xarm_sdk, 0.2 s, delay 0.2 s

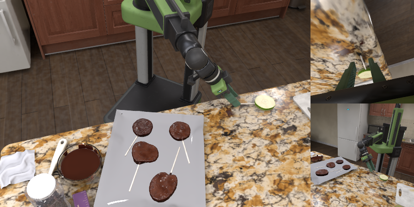R 388 560 36, -33 55 -77, -85 -52 0, 33. Camera 1244 687 867, -60 -33 -73, -48 88 0
arm.set_servo_cartesian([388.4, 559.7, 36.0, -179.8, 39.9, -58.6])
arm.set_gripper_position(255)

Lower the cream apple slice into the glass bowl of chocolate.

arm.set_servo_cartesian([386.9, 562.7, 30.4, -179.9, 38.4, -58.4])
arm.set_gripper_position(210)
